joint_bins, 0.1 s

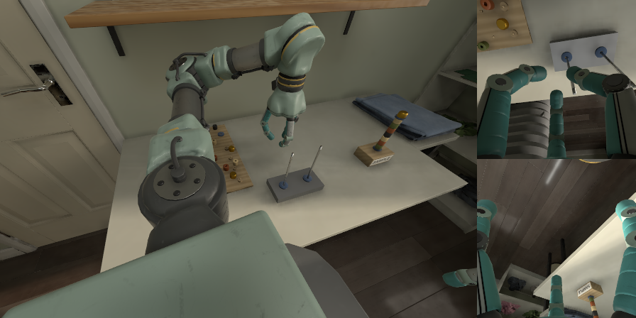R joints 116 18 -102 100 -97 99 138, 451 -34 227, 0 0 -100, 0 100 0, 142, tips 0 -82 147, 71 41 147, -71 41 147. L joints 91 82 -66 125 -130 141 8, 324 411 215, 0 0 -100, 96 29 0, 29, tips 0 23 147, 20 -11 147, -20 -11 146. Torso joints 254. Base. Head 67 46. Camera 56 76 550, 26 64 -72, 92 -38 0

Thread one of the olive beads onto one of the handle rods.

128 128 128 128 128 128 128 255 128 128 128 128 128 128 128 128 128 122 139 123 125 132 111 118 52 128 128 128 128 128 128 128 128 128 128 128 128 128 128 128
